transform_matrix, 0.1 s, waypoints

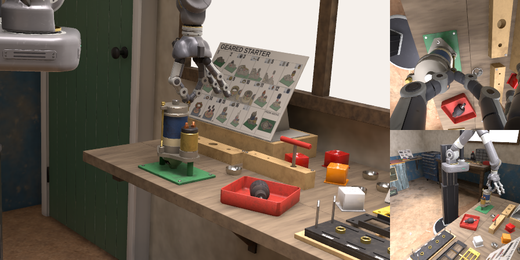R 481 284 1030, 0 1 -100, 94 35 0, 0, tips 0 -13 175, 30 114 165, 0 7 178, -30 114 165. Base. Camera 200 -1597 1382, 16 96 -23, 99 -15 5
matrix: -0.349 0.937 0.002 0.481 0.937 0.349 0.006 0.284 0.004 0.004 -1.000 1.030; gripper: 0.000; thumb: 0.000 -0.013 0.175; index: 0.030 0.114 0.165; middle: 0.000 0.007 0.178; ring: -0.030 0.114 0.165
base: 0.000 0.000 0.000

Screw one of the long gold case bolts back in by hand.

matrix: -0.082 0.997 0.002 0.483 0.997 0.082 0.004 0.282 0.003 0.003 -1.000 1.023; thumb: 0.000 -0.009 0.174; middle: 0.000 -0.001 0.175; ring: -0.030 0.113 0.166
